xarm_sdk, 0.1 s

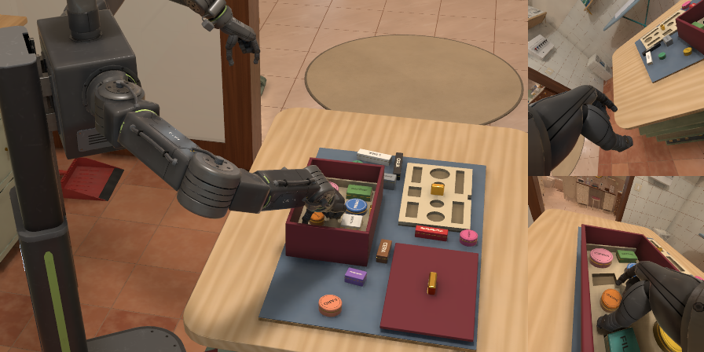R 468 -287 49, -15 37 -92, 93 36 0, 42, tips 13 2 105, 12 76 105, 5 37 61, -9 34 54, -19 33 47. L 464 198 212, 0 0 -100, -98 22 0, 32, tips 13 -8 104, 12 -70 106, 5 -37 62, -9 -34 55, -18 -33 50. Base. Camera -162 -1744 1180, 28 79 -54, 94 -34 -2
right.set_servo_cartesian([468.3, -287.2, 49.2, -179.7, -23.2, 111.0])
right.set_gripper_position(439)
right.move_thumb(12.5, 2.2, 104.6)
right.move_index(12.4, 75.9, 105.3)
right.move_middle(5.5, 37.0, 61.0)
right.move_ring(-8.5, 34.0, 54.2)
right.move_little(-18.5, 33.5, 47.3)
left.set_servo_cartesian([463.6, 197.8, 211.8, -179.9, 0.0, -102.6])
left.set_gripper_position(342)
left.move_thumb(12.7, -8.5, 104.5)
left.move_index(12.1, -70.2, 105.8)
left.move_middle(5.3, -36.7, 62.0)
left.move_ring(-8.7, -34.2, 55.4)
left.move_little(-17.6, -33.2, 49.7)
base.move(0.0, 0.0, 0.0)

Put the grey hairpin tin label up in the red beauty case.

right.set_servo_cartesian([468.4, -287.4, 57.5, -179.7, -23.2, 111.0])
right.set_gripper_position(440)
right.move_index(12.5, 76.2, 105.3)
right.move_middle(4.7, 36.5, 62.4)
right.move_ring(-8.5, 33.8, 55.6)
right.move_little(-18.5, 33.4, 48.3)
left.set_servo_cartesian([463.8, 197.8, 211.8, -180.0, 0.0, -102.6])
left.set_gripper_position(341)
left.move_thumb(12.5, -7.9, 104.5)
left.move_index(12.0, -70.1, 105.8)
left.move_middle(5.3, -36.8, 61.8)
left.move_ring(-8.8, -34.0, 54.5)
left.move_little(-17.3, -33.2, 49.9)
base.move(-0.1, -0.1, 0.0)
